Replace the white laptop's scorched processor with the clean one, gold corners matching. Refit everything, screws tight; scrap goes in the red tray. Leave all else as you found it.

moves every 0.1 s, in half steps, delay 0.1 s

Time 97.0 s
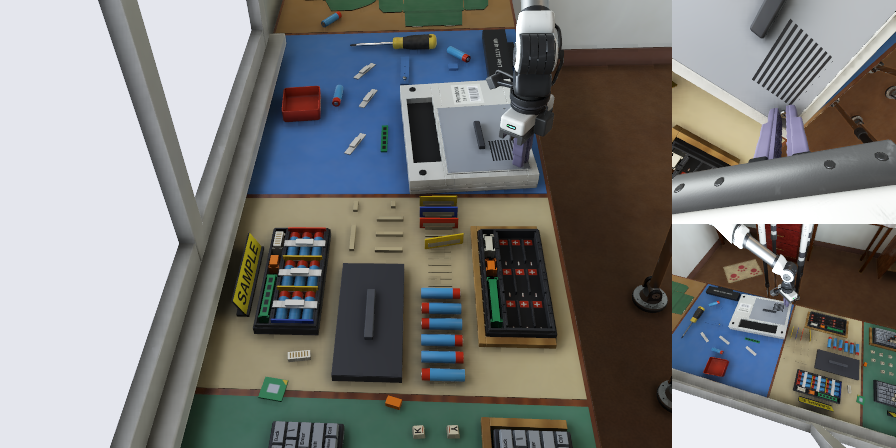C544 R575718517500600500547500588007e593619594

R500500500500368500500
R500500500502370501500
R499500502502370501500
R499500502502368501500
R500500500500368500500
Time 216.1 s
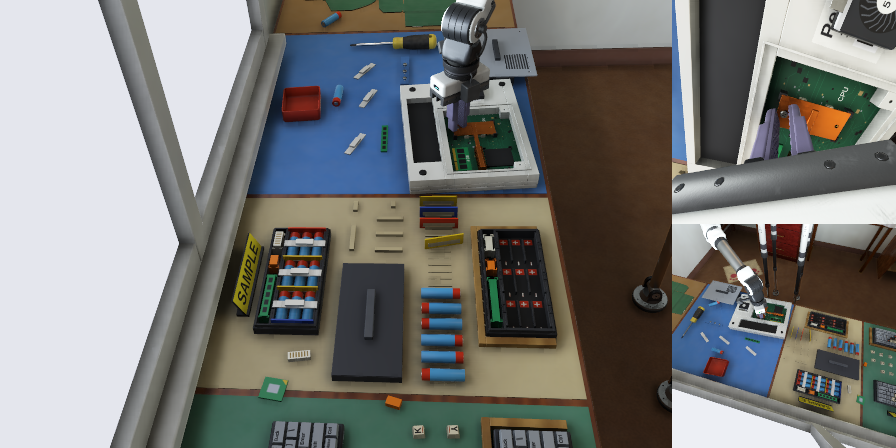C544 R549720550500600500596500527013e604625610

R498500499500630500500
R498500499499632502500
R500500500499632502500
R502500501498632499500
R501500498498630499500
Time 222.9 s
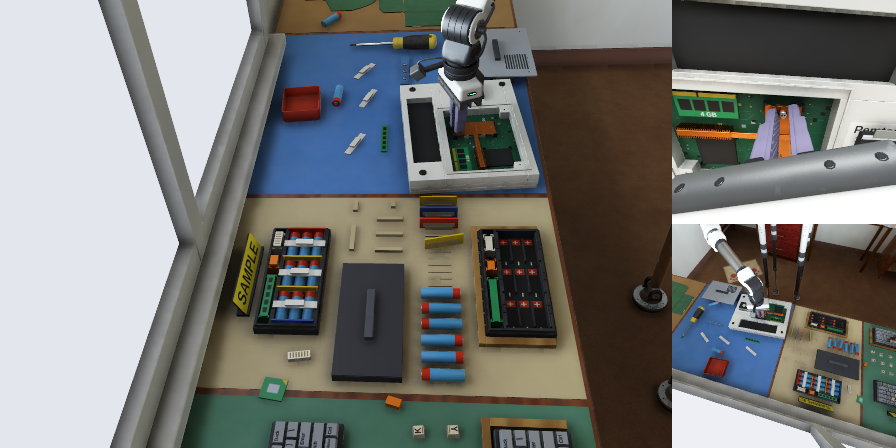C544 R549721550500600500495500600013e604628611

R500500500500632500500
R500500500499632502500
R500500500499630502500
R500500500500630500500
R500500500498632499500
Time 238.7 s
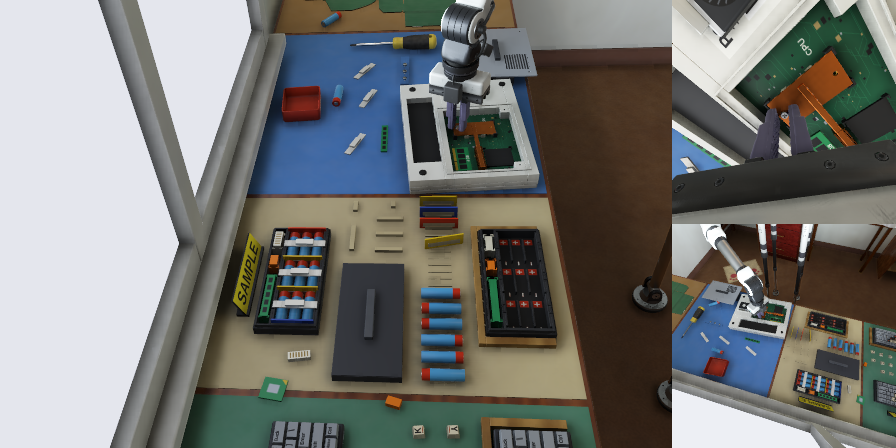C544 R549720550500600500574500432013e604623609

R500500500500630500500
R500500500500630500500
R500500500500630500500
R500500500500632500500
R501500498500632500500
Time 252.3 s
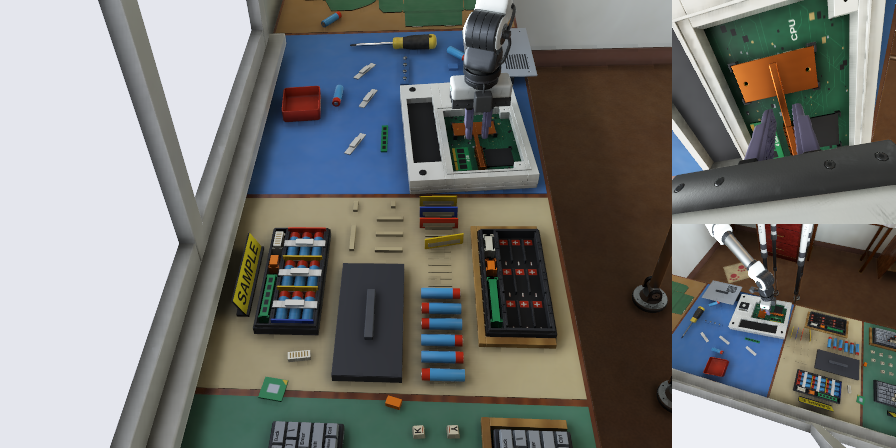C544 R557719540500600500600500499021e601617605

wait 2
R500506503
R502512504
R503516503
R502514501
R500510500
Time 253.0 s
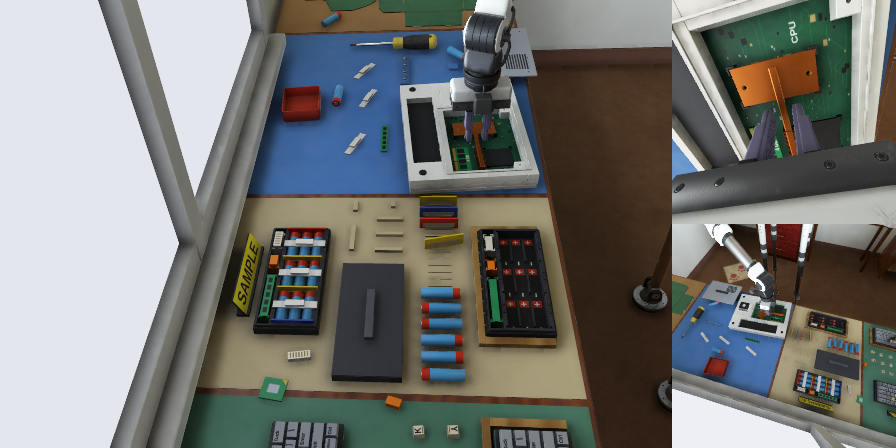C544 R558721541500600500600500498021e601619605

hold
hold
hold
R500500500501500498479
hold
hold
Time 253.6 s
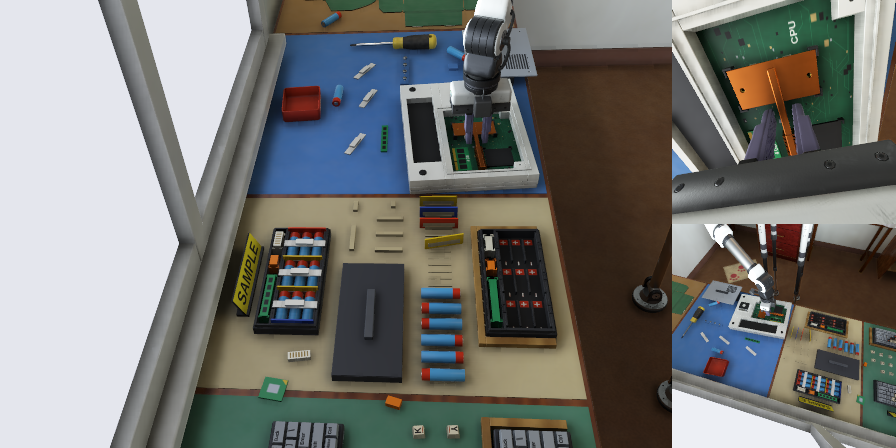C544 R558722540500600500600500499021e601619605

hold
hold
hold
R500494500
R500482500
R495466506
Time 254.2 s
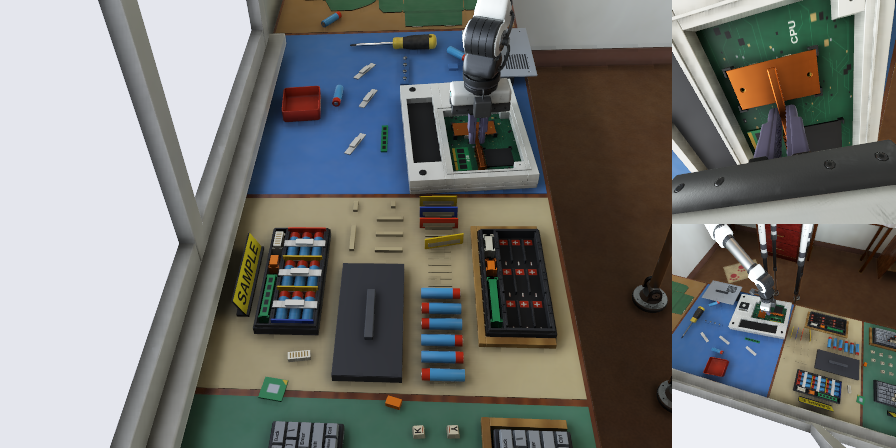C544 R558722541500600500600500498007e601619605

R485448514
R464446532
R437460554
R420482574
R412496580
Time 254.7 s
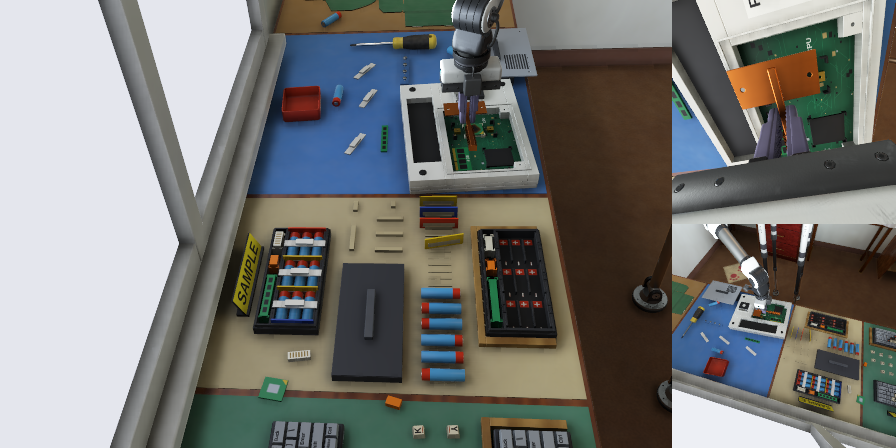C544 R549711548500600500600500498007e604616608

R418510577503500500500
R428526565504500501500
R452538543507500501500
R476540522
R495532506504500501500
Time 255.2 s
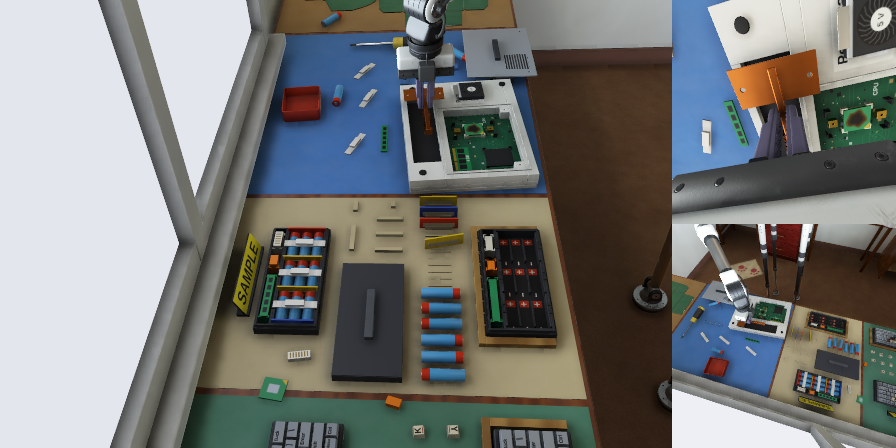C544 R532716564501600503600499498007e601624606

R501522498
R501512498503500500500
R500506500
hold
hold
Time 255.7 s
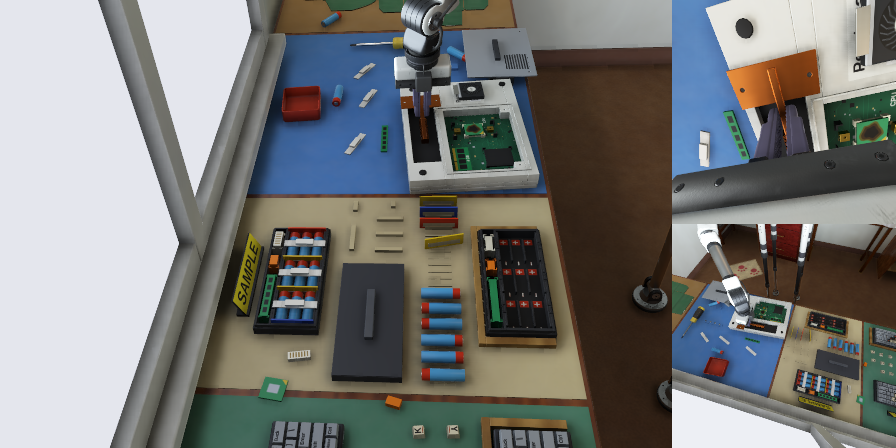C544 R532720564500600505600500498007e600625605

R500500500
hold
hold
hold
R500500500500500500510
R500500500500500500507
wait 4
R500496500497500500500
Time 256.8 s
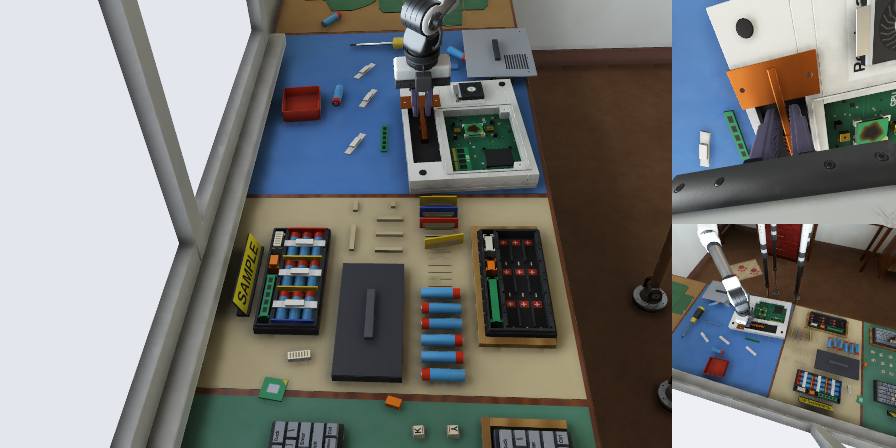C544 R532720564500600505600500498014e600625605

R500486500494500500500
R501480498492500501500
hold
R500496497497500500500
hold
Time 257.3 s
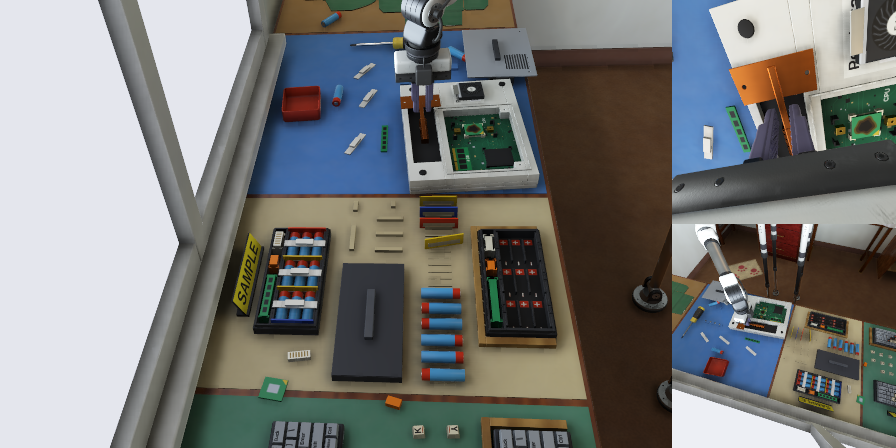C544 R532717564500600500600500498014e602624607

R500500500
R502500501500502500532
R512490495500524500500
R529480485500554500500
R544478477500580500500
R553486472500592500500
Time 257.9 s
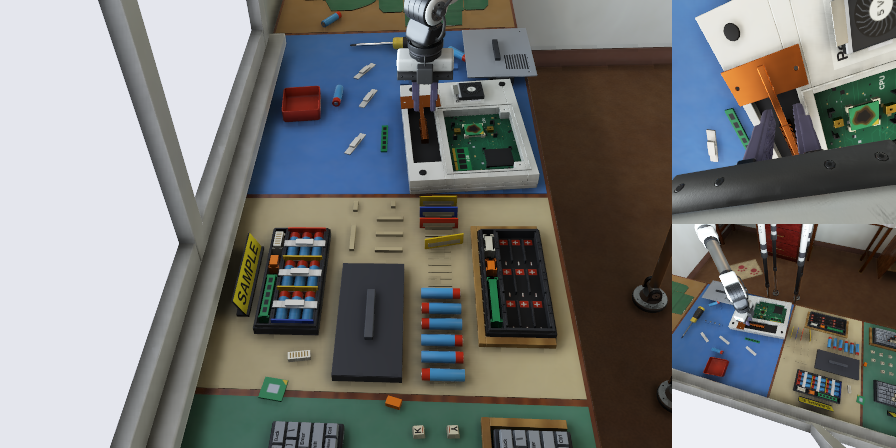C544 R535715562500600500597500475037e603620608

R556494469500598500500
R557498470500598500500e516478509
R557500470500600500500e515486510
R557504470497598500500e514494512
R552512471499594502500e511510515
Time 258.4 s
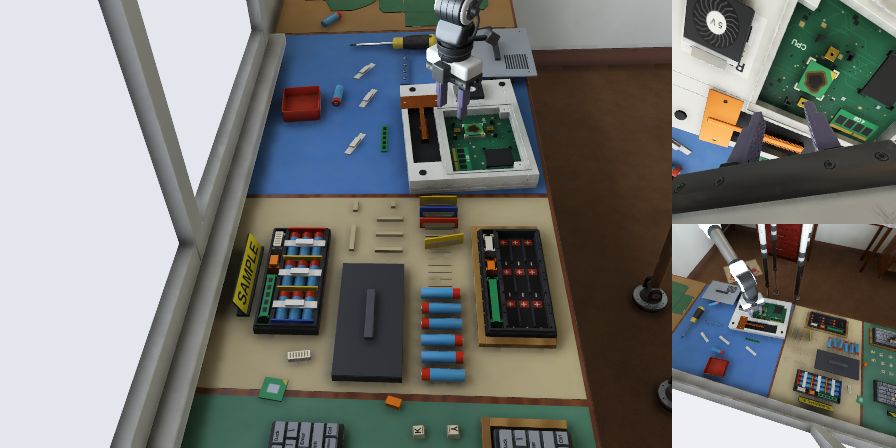C544 R550714555500600500546500411046e607614609

R548524475500584500500e503512508
R533530483498558499500e497516503
R515530492
R504522498500506500500
hold
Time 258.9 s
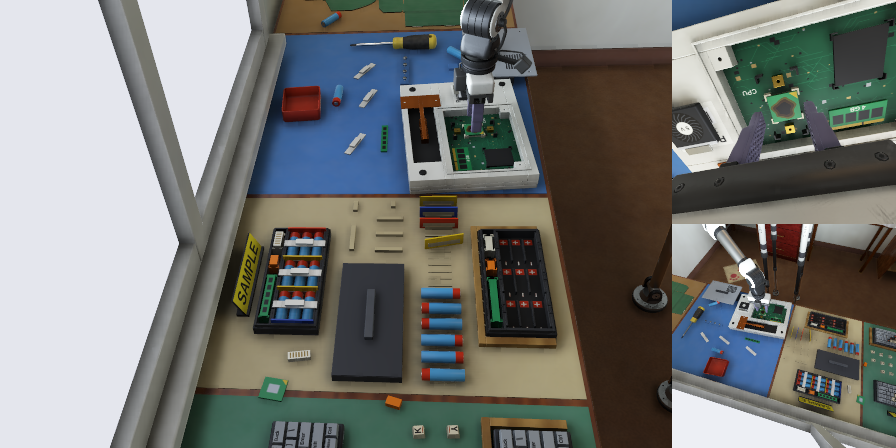C544 R558720550500600499499499400046e607617611

hold
hold
hold
R498506499500502500500
R498510499
R498514499
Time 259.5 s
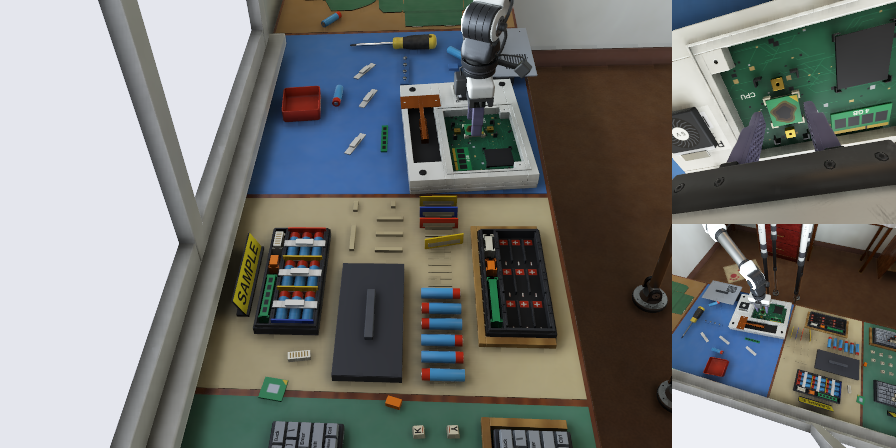C544 R558721550500600500498500400046e606618610

R500512500
R500508500
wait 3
R500500500500500500460
R500500500500500500460
R500500500500500500460
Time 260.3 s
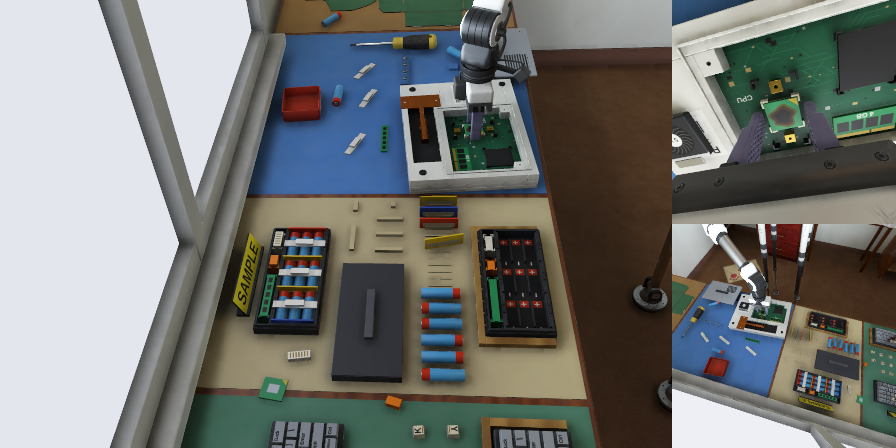C544 R558723550500600500498500400046e606619610

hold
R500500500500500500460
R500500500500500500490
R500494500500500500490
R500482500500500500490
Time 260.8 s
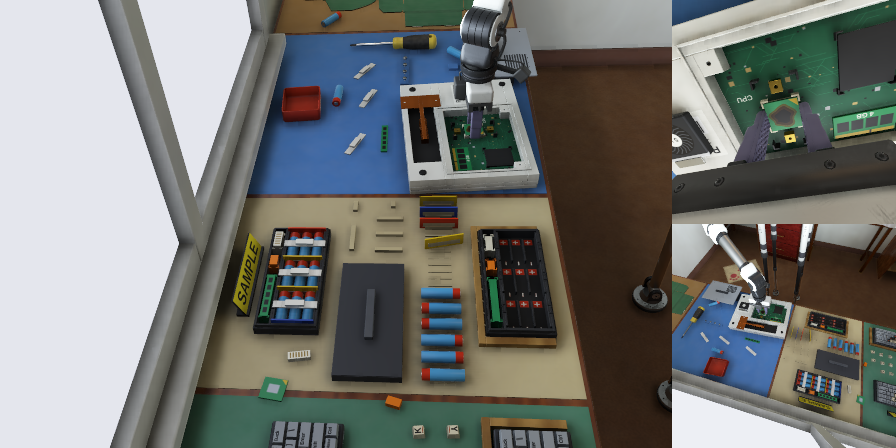C544 R558723550500600500498500400036e606619610

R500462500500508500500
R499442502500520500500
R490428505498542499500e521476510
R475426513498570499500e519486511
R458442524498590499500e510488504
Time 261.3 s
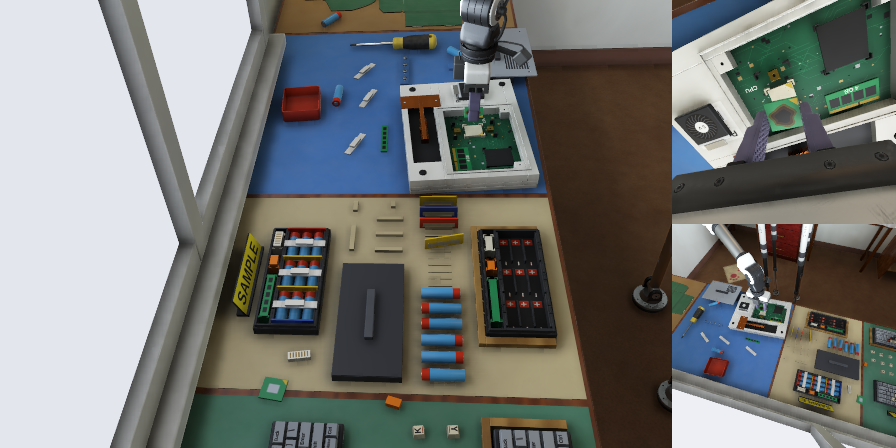C544 R556709551500600500471500404037e610613612

R441464531500596500500e495488490
R430484535501596498500
R425494538501598498500
R425500541500598500500
R425502541500598500500
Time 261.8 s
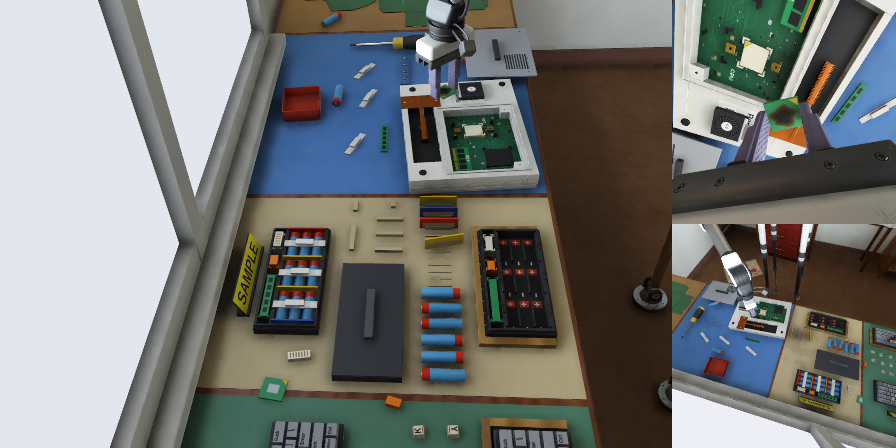C544 R539704560501600500409501458036e606612608

R426502539500596500500
R426502539502596501500
R425502541502596501500
R425502541502598501500
R425502541500598500500
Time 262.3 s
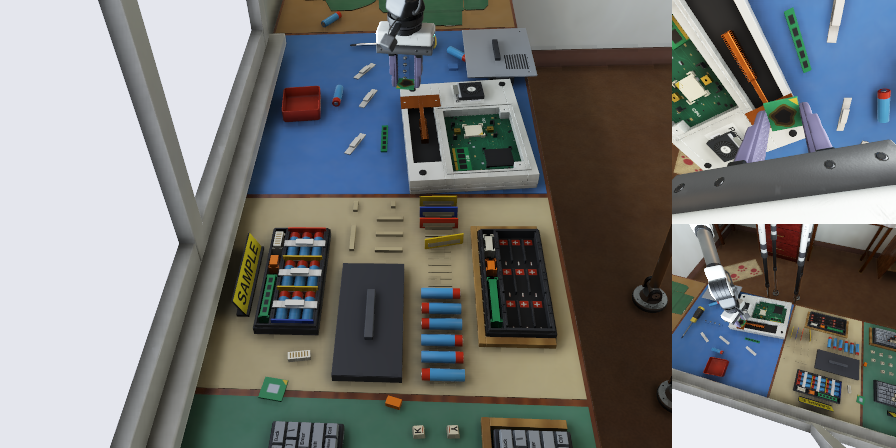C544 R520704570500600500408500540036e598616601

R426502539501598498500
R428500538501590498500
R429502536503578500500
R445502529502556501500
R470502516502528501500
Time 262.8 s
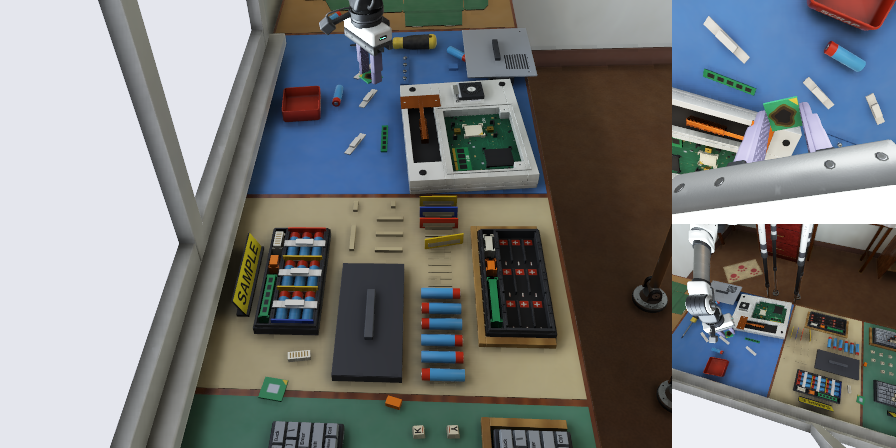C544 R502704579501600500456501590036e589625589

R492500506
hold
hold
hold
B501502499
B503506496
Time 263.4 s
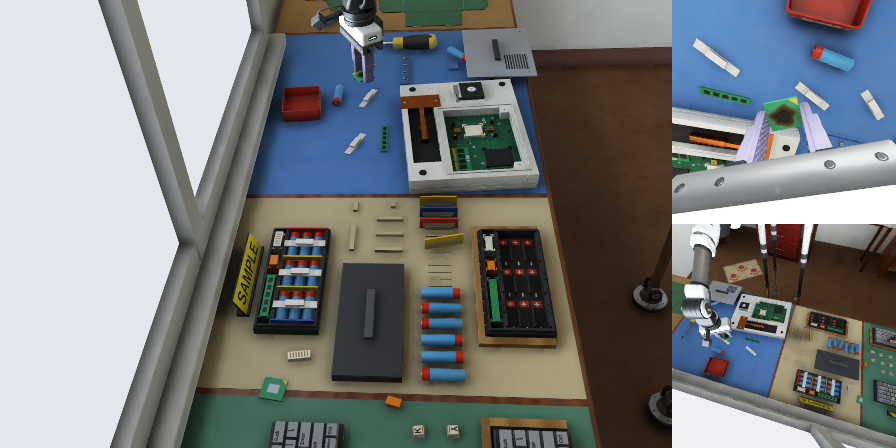C544 R501704580500600500459500591036e588626588

B505511493
B507515491
B509519489
B511523486
B513527483
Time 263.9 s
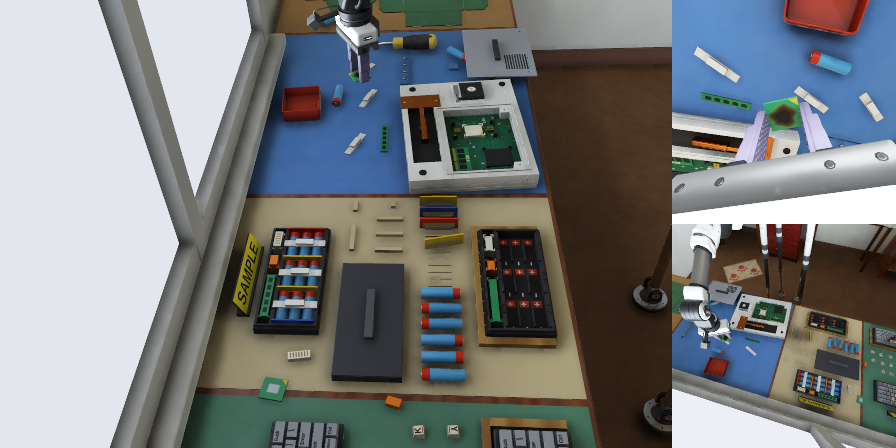C544 R498704580500600500462500593036e585626585

B514531481
B516534479
B517537477
B519540475
B520543474
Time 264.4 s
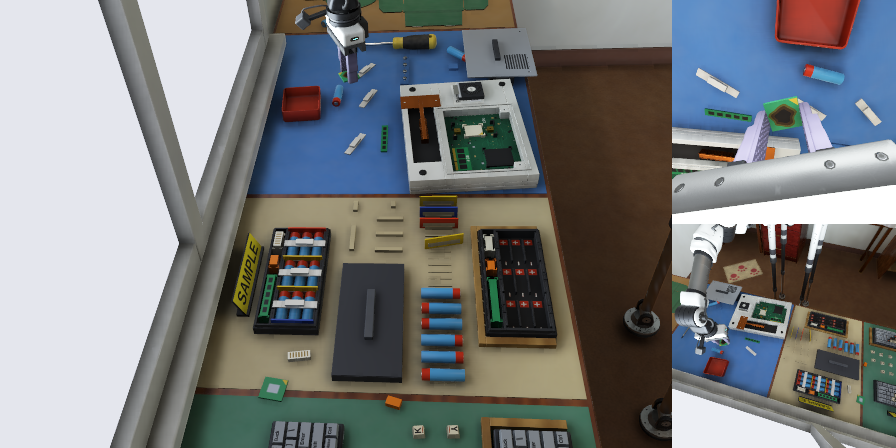C544 R492704580500600500469500595036e579626579

B522544473
B522545472
B523546471
B523548471
B523548471
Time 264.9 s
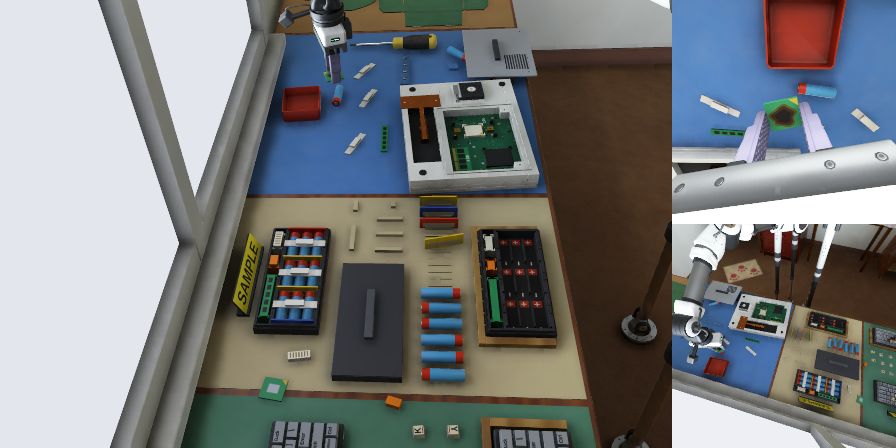C544 R484704582500600500479500598036e570626572

B523548471
B522546471
B522545472
B521544473
B521543474
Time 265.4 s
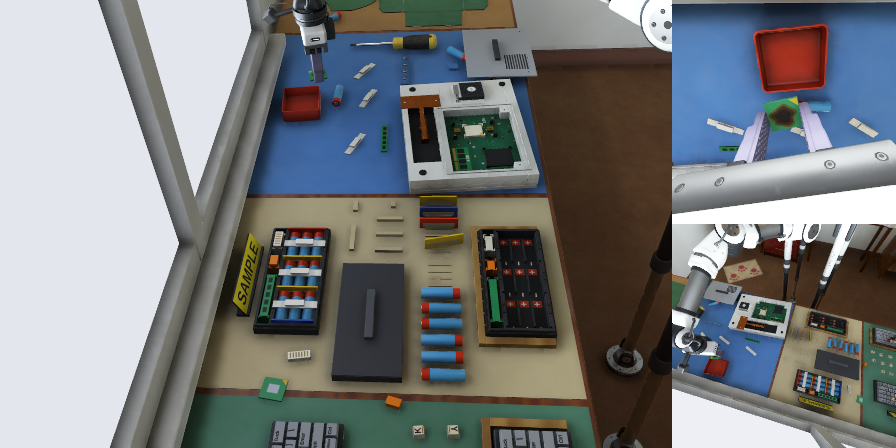C544 R475704584500600500489500599036e561626566

B519541475
B518538476
B516534478
B515531481
B513528483
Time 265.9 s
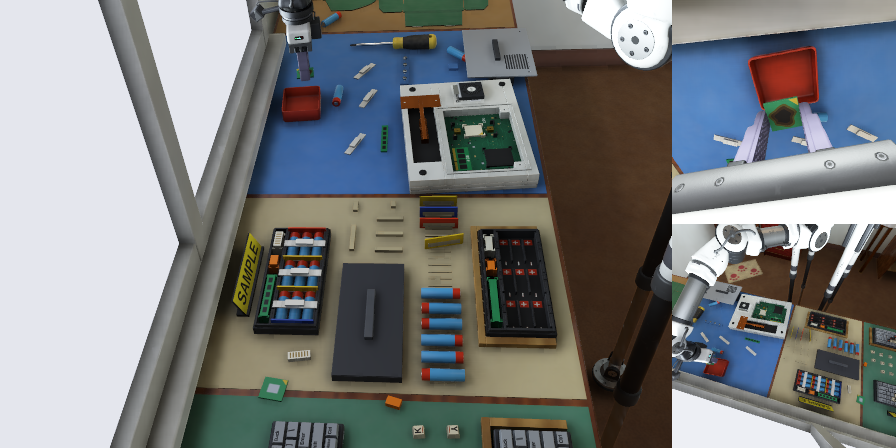C544 R469704586500600500496500600036e553626561

B512524485
B509520487
B507516491
B505512493
B503507496
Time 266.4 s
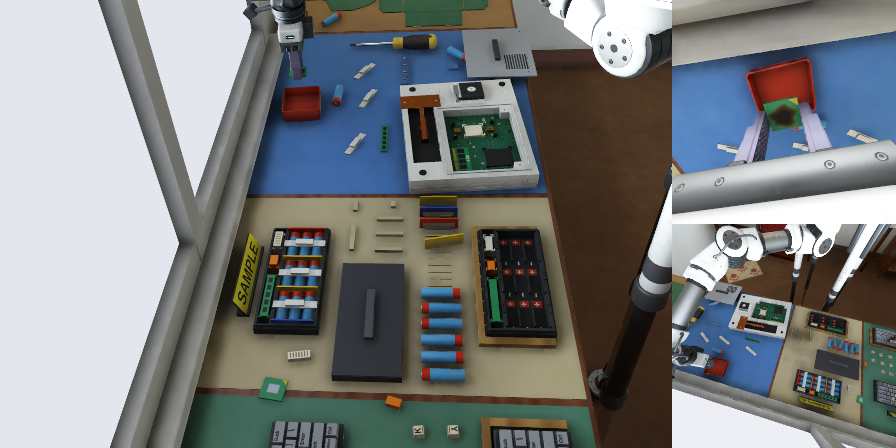C544 R465704587500600500501500600036e548626559

hold
hold
hold
hold
R501520498
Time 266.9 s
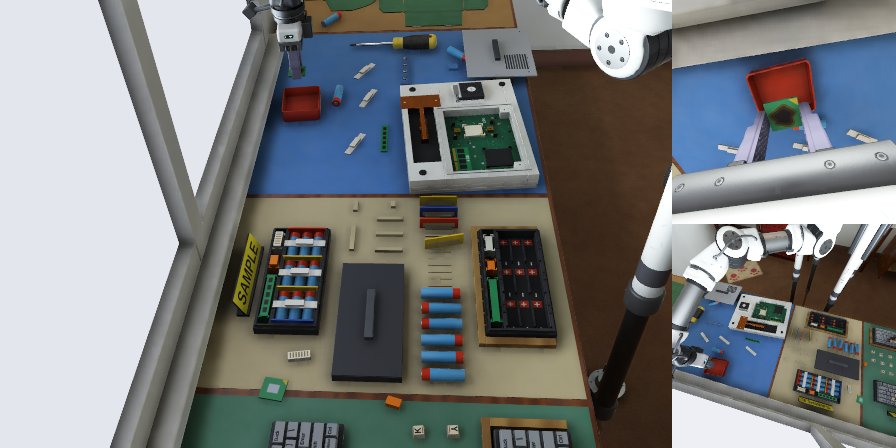C544 R465704588500600500501500600036e548626559

R501540498
R504558498
R504562498
R503564500
R501562498
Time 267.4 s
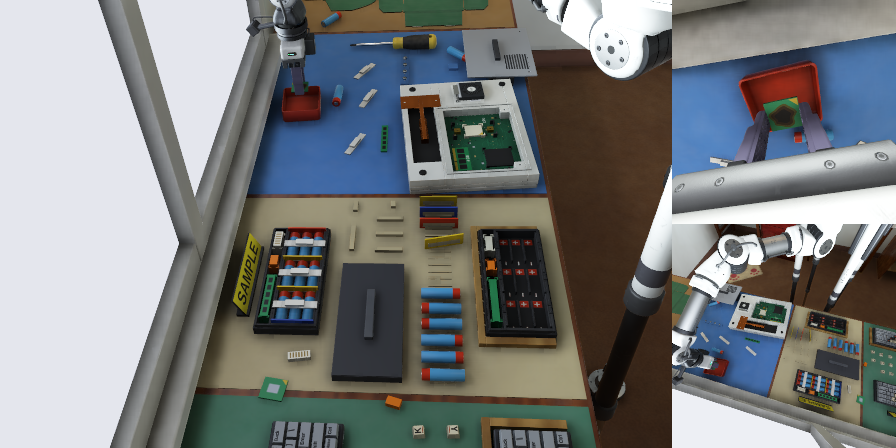C544 R466717587501600500501500600036e547633559

R500556500
R501548498
R500532500
R500518500
hold
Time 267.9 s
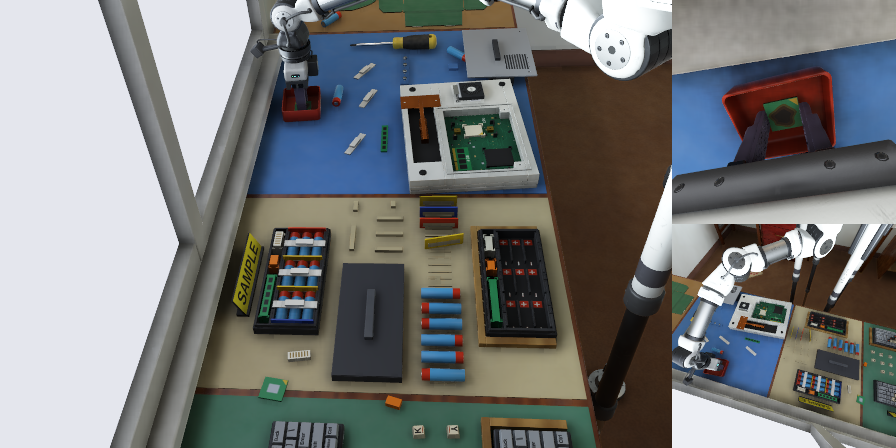C544 R466726587500600500501500600036e546639558

hold
R501504498500500500511
hold
hold
hold
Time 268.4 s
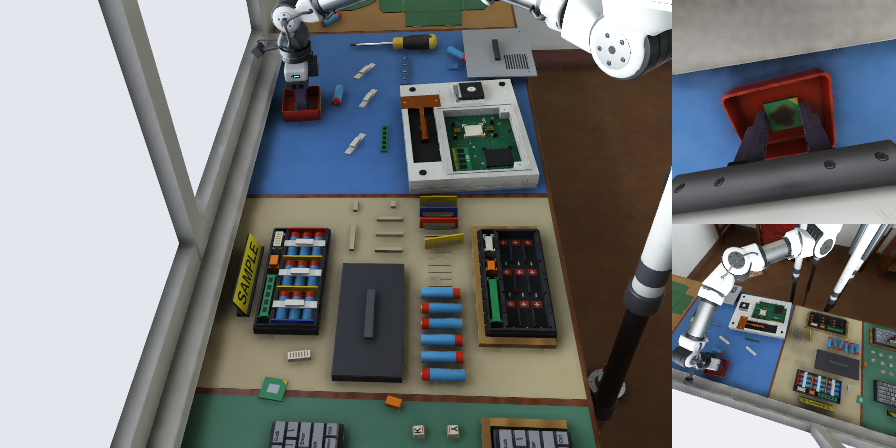C544 R466727587500600500501500600036e546638559

hold
R500504500
R500488500
R500460500
R499426492500490500500
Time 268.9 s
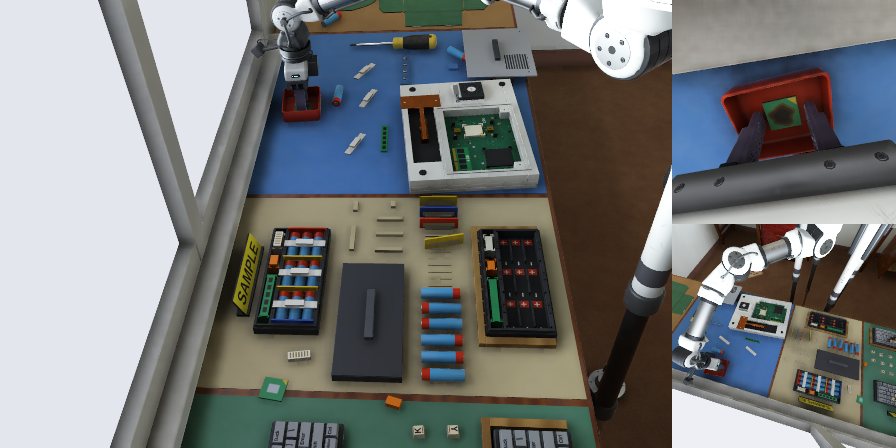C544 R466724587500600500501500600047e546637559

R499402473500472500500
R497414442500452500500
R493446407498438499500
R495480384498426499500
R494494373499418502500
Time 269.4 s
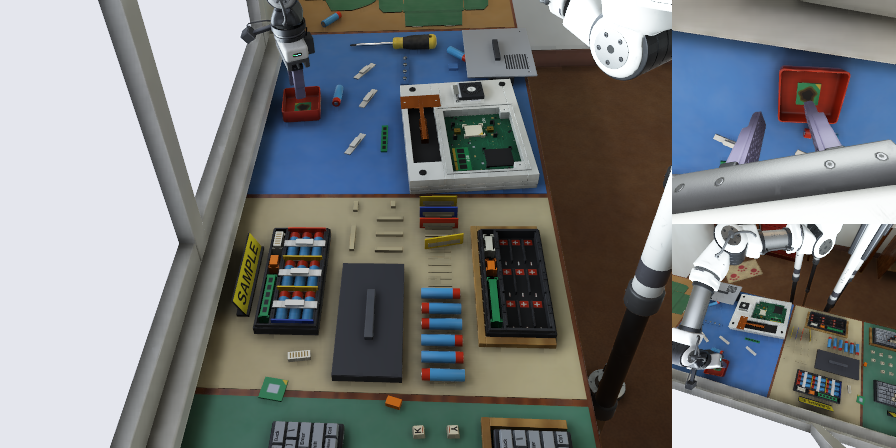C544 R465708570500600500460500592047e550622560

R495498374499414502500
R494498373500412500500
R495498374500412500500
R495498371498414499500
R495500374498414499500
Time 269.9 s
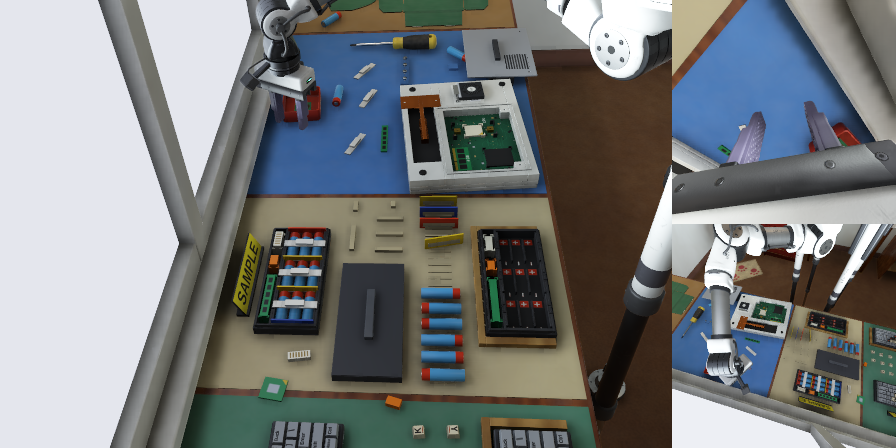C544 R464707539500600500408500540047e547619556

R495500374500414500500
R497502375500414500500
R497500373500414500500
R497500373498412499500
R494500373497412500500
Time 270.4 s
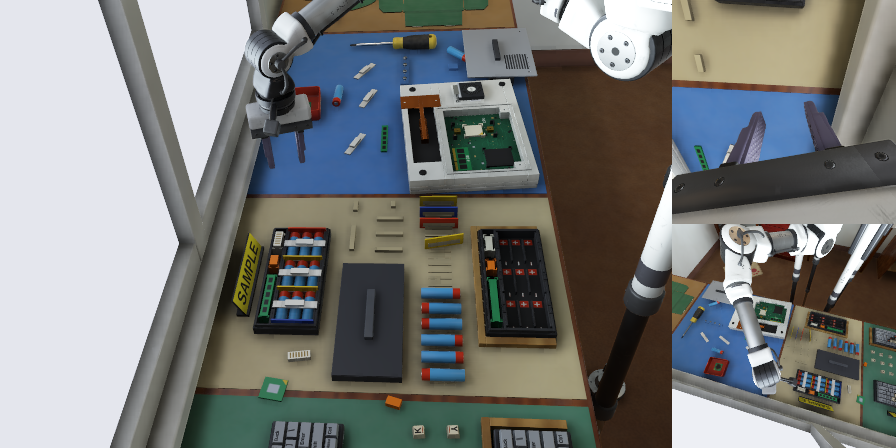C544 R463708507500600500406500466047e537620547

R495500374499414502500
R497500373500414500500
R497498373500414500500
R495500374500414500500
R497502375500414500500
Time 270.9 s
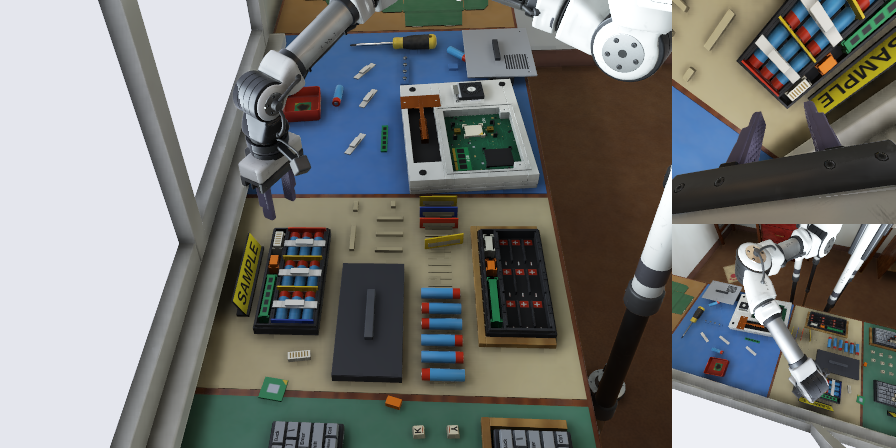C544 R462707476500600500454500411047e526624532

R495500374500412500500
R497500375500412500500
R497502375500414500500
R497500375497414500500
R497502373498414499500
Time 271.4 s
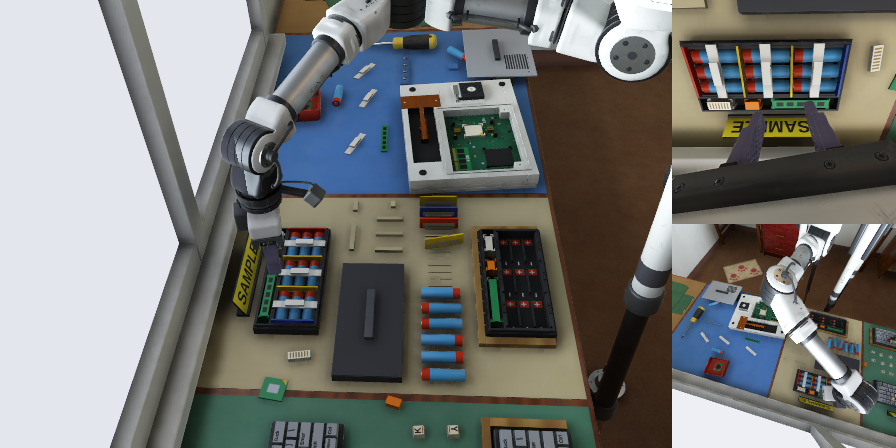C544 R461707444500600500528500404047e517629511

R495500374500412500500
R498502374500412500500
R497504375499414502500
R498510377499420502500
R498528392500428500500
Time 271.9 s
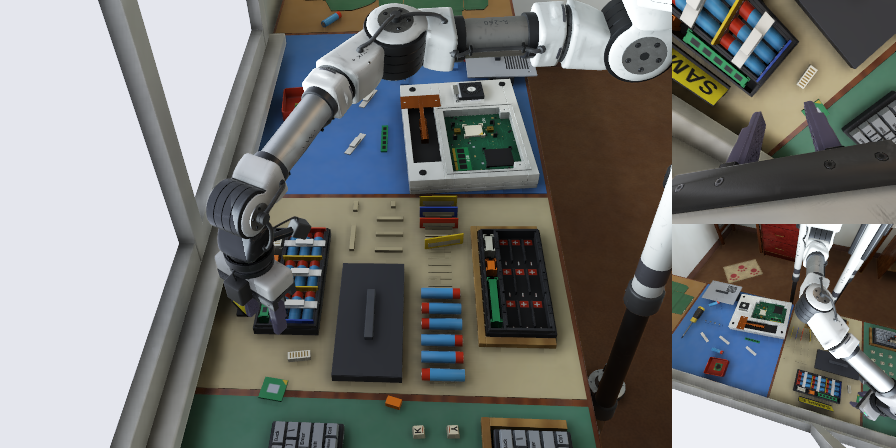C544 R459708413500600500585500447047e514636483

R500554423500440500500
R498566459500460500500
R497554485499480502500
R498532496
hold
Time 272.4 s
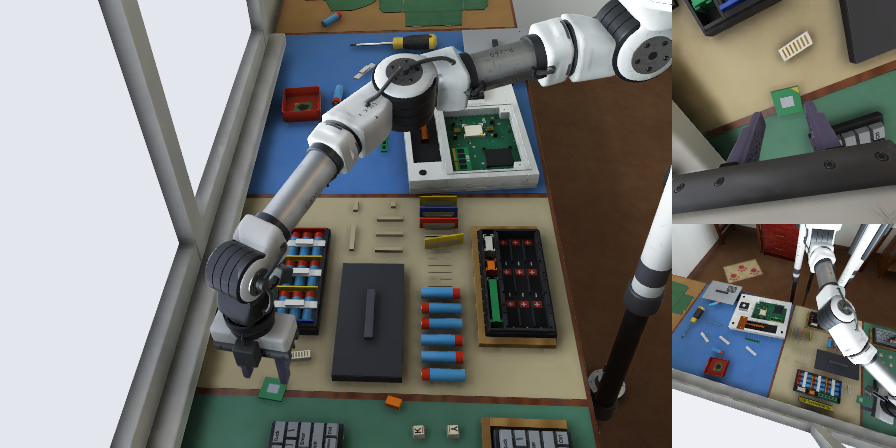C544 R459720402500600500597500476047e516644469

hold
R499500502
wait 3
R504506498
R508510497
R508516497
